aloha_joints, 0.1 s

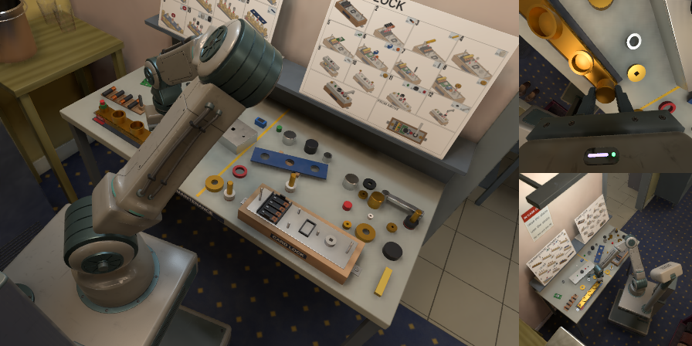R joints 52 39 79 130 -50 54 -161, 419 72 67, 0 0 -100, 65 -76 0, 35. Torso joints 486. Base. Camera -171 -319 745, 65 15 -75, 34 -93 11
[0.901, 0.686, 1.379, 2.262, -0.876, 0.943, -2.812, 0.32, 0.486, 0.000, 0.000, 0.000]

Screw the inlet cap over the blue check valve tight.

[0.892, 0.662, 1.359, 2.262, -0.853, 0.923, -2.727, 0.23, 0.486, 0.000, 0.000, 0.000]
